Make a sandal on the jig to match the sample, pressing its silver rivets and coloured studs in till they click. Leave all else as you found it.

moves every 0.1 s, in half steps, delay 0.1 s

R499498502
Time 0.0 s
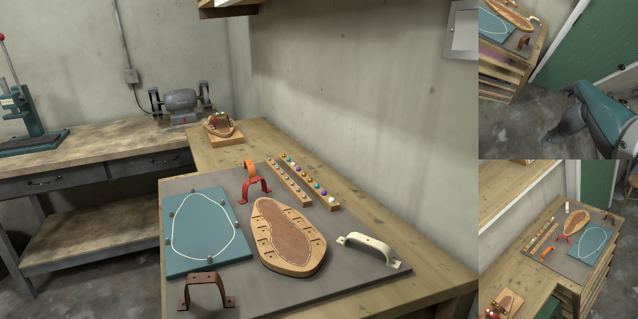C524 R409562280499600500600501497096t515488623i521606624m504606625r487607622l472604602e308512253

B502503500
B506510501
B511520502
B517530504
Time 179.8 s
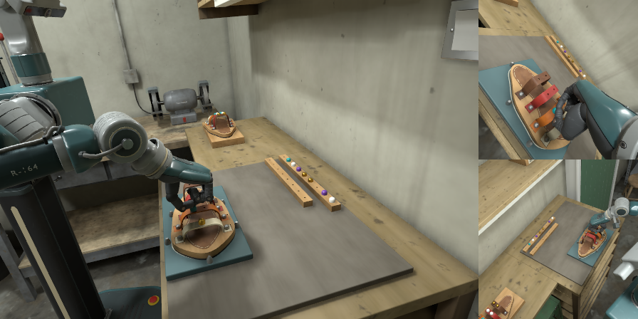C524 R468581378502600500580499560000t517540604i520551606m507544570r490540562l479539556e381534319

Ri506476481m500500497r500500497l500501498
Rt505526481m500500497l500501498
Rm500500497r500501498l500501498
R496528499i506477482
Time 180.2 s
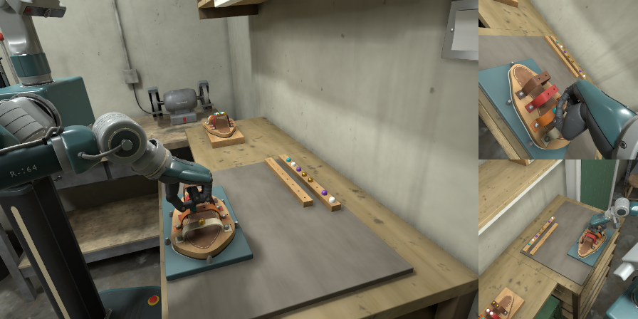C524 R468581378502600500580498560000t517541604i520551605m507544566r490540559l479540553e381534319

R496510499t504519488i504484488m500500501r500500501l500500501
R496494499t501503498i500499498m500498504l500500503
R497490501t500491503i498512502m499500507r500500506l500499503
R496486502t500489502i498513502l501498504
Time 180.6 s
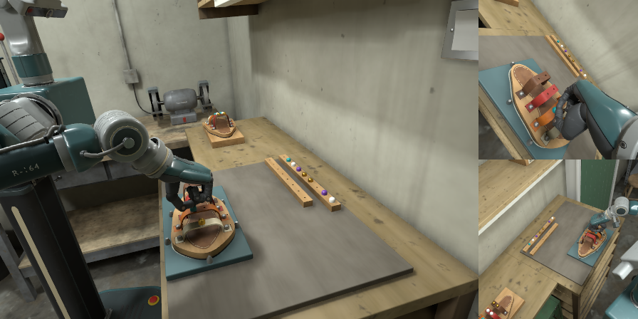C524 R468580377500600500580500560000t517541604i519552606m507542568r490540560l478540555e381534319

R497476505t500490502m500501504
R498464506r500500502l501499502
R509464518m500500502r500500502l500500501
R526472537
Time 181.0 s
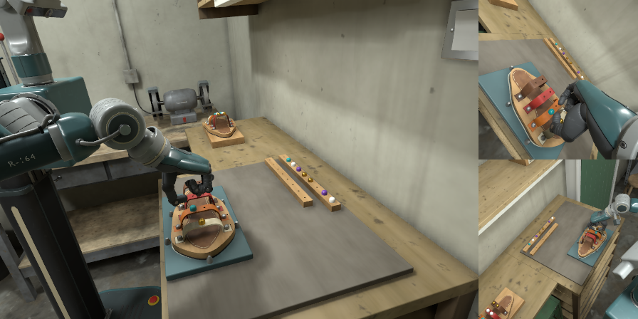C524 R468574378500600500580500560008t517530607i518564608m507543573r490540565l479538558e381533319

R545490559l500501501
R559506576e584448526
R565514585e595446538
R566514588501498498500e596452548
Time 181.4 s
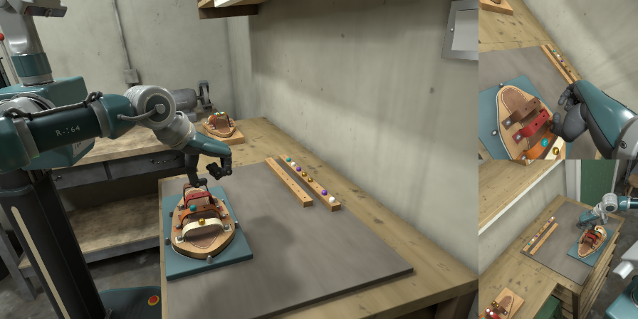C524 R479573391500600500580501560009t517530607i518564608m506543574r490540566l479539559e396524323

R566514588
R566514588
R568514589
R568514589
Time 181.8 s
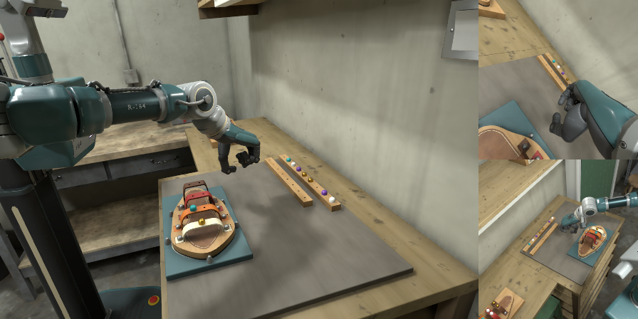C524 R494577410500600500579500561009t517530607i518564608m506543574r490540566l479539559e417515335

R566514588e580490578
R566514588e575496582
R567514586e570504586
R567514586
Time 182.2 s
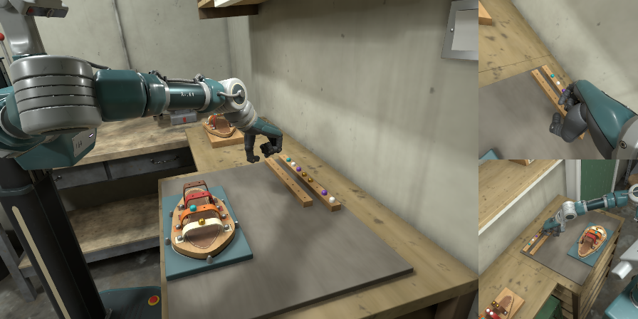C524 R509580430499600500579501561009t517530607i518564608m506543574r490540566l479539559e435513352

R567512586
R565514585
R558516575
R545518562e532526577
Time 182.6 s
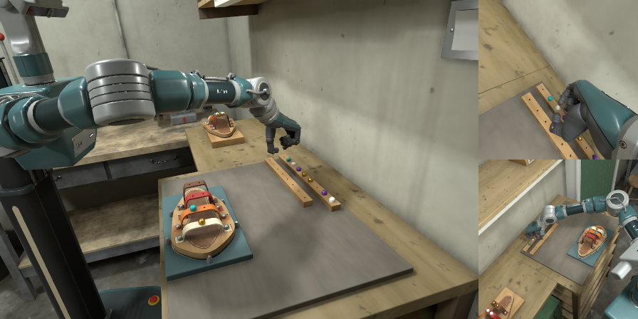C524 R524584448499600500579501561009t517530607i518564608m506543574r490540566l479539559e448517373

R527524535
R510528514
R502520501
hold
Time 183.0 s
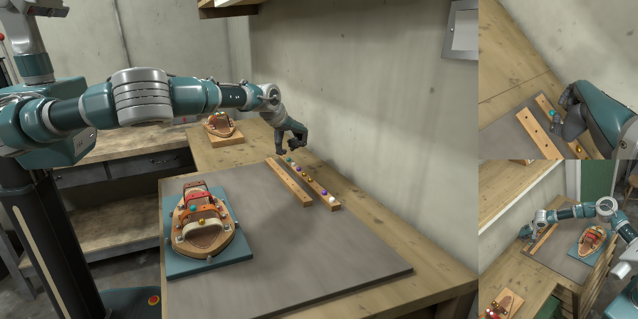C524 R529590455500600500580500561009t517530607i518564608m506543574r490540566l479539559e452522383

hold
hold
R496508502
R496516502
R499520502
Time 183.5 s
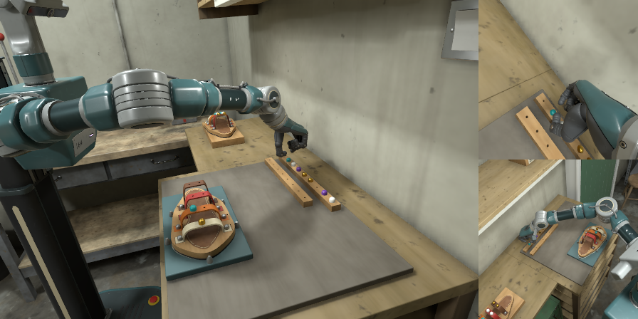C524 R529591455500600500580500561009t517530607i518564608m506543574r490540566l479539559e453523384

R499520502
R499518502
R497512501
hold
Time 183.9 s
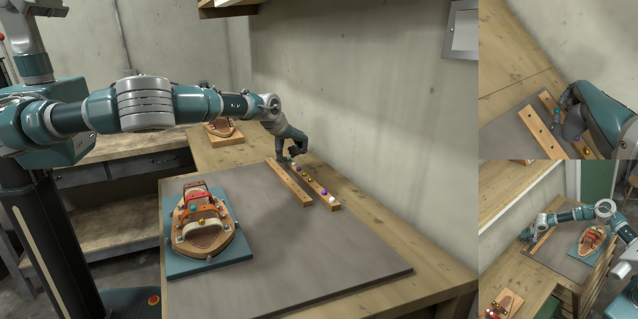C524 R529595455500600500580500561009t517530607i518564608m506543574r490540566l479539559e453525384

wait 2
Rt500505500i501495500
R499500502
Ri500495500
Rt500497500i500495500
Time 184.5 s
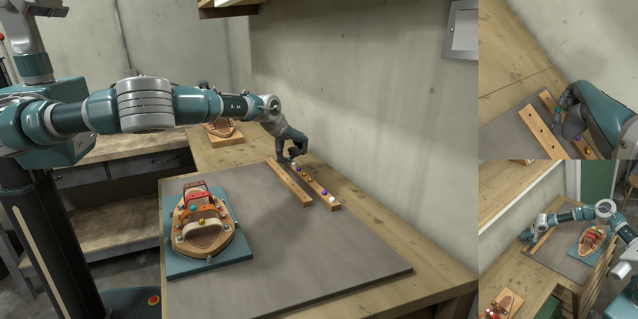C524 R529596455500600500580500561004t517533607i518561608m506543574r490540566l479539559e453525384

Ri500495500
Rt500499499i500499499
R496496502t500504498i500499498m500500499r500500498l500500499
R496492502m500500497r500500497l500500497
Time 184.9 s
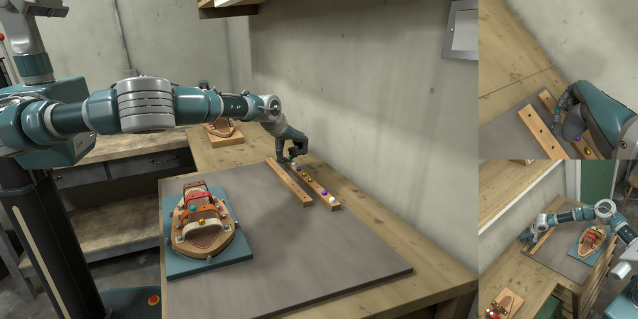C524 R530596455500600500580500561004t517531606i518556608m506543574r490540566l479539559e453526384

R497486501
R497482501i500498499m500500497r500500497l501500498
R496472502t500501500i500497499m500500497l500501498
R494462498m500500497r499501498
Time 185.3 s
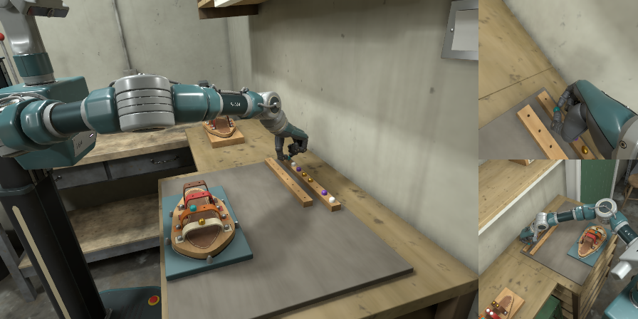C524 R529593454500600500580500561002t517534606i518558608m506543571r491540563l479539556e453524384

R484452484498498499500e487472477
R469450464498494499500e480466455
R453460441500492500500e469474428
R442476425502490501500e460488410
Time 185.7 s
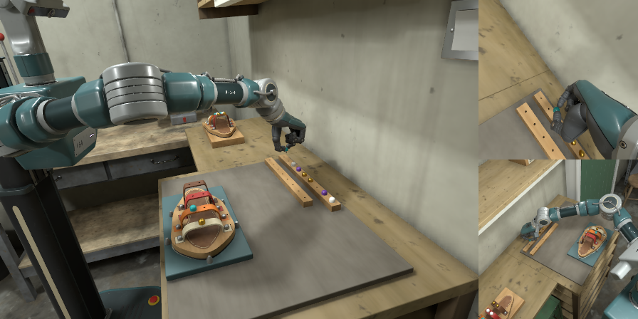C524 R526584451501600500578500562002t517534606i518557608m506543568r490541561l478540555e450518378

R437486419500488500500t501502499r500501499l501500499e453498405
R434488419499486502500t501503498i501496498m500501499r500501498e450504410
R434490419499486502500m500501498r500501498l500501498e443508413
R435490417499488502500t500504498i501495498m500500497r500501497e438506420
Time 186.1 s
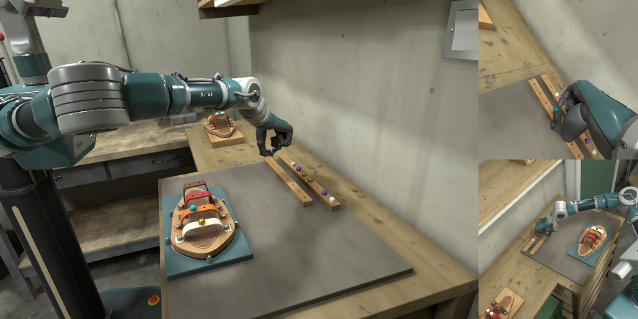C524 R513580433501600500573499569002t518534606i518557608m506544568r490542560l479540554e440516358

R435490417499488502500m500500497l500501498
R434488419499486502500t500505498i501495497r500501498
R435490417500486500500t500506498i501493497m500501498
R435490417500488500500l500500499
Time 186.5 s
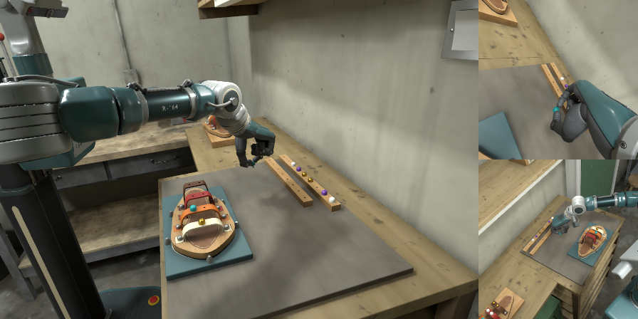C524 R499577415501600500566499575002t518534606i519557608m506544564r490543557l478542552e425519340

R435488417499488502500e420518446
R435488417499486502500
R436490420499486502500
R437490421499488502500
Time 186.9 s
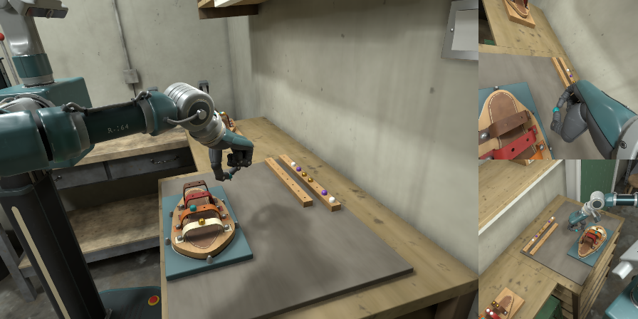C524 R486575396501600500558499581002t518533607i518556609m506545563r490543557l478542551e407524327

R448496434
R460504449499496502500
R477518473
R491526492
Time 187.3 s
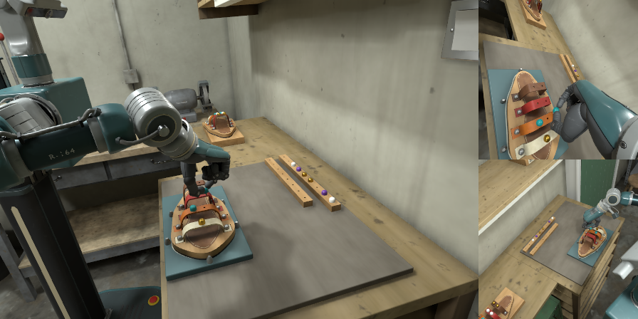C524 R474574381501600500553499585002t518533607i518556609m506545563r490543557l478541551e392530321

R498518499
hold
hold
hold
